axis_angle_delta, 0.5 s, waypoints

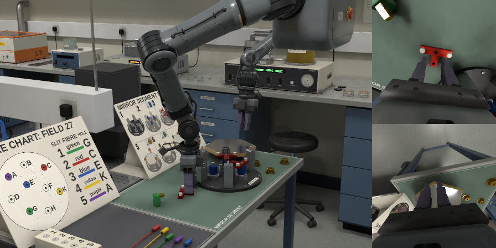R 382 -327 94, 0 17 -98, -100 1 0, 18. L 335 200 27, 0 0 -100, 41 -91 0, 38. Base. Camera -481 1535 695, 51 -82 -27, -85 -52 -2

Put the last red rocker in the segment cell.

right position: 0.0 0.0 0.0
left position: 0.0 0.0 -1.2; rotation: -0.25 -0.57 -0.79 0.1; gripper: 0.0
base: 0.0 0.0 0.0
